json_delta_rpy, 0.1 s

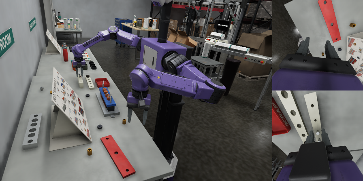R 562 -379 76, 0 0 -100, 100 0 0, 28. L 401 469 180, 1 0 -100, 88 -48 0, 54. Base. Camera 677 1049 635, -37 -82 -44, -93 37 8

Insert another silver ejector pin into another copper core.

{}
